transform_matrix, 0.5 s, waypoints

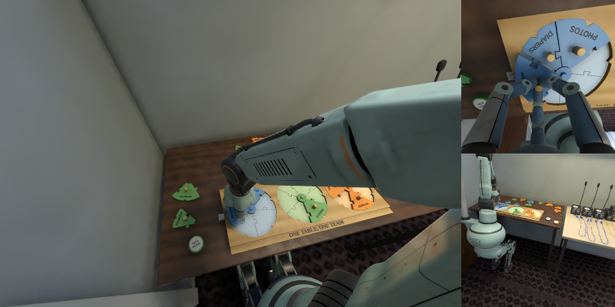R 259 123 835, 0 0 -100, -59 -80 0, 7, tips 0 -10 146, 10 6 146, -11 6 146. Base. Head -13 50. Camera 66 193 1367, 63 -14 -76, -22 -98 0
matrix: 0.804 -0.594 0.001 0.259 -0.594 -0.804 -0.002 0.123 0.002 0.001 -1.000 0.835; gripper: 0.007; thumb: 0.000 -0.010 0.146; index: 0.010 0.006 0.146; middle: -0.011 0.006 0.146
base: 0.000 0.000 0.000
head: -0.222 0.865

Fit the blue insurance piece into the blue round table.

matrix: 0.805 -0.593 0.004 0.260 -0.593 -0.805 0.001 0.122 0.002 -0.003 -1.000 0.830; gripper: 0.000; thumb: 0.000 0.005 0.138; index: -0.009 -0.005 0.133; middle: 0.008 -0.005 0.134
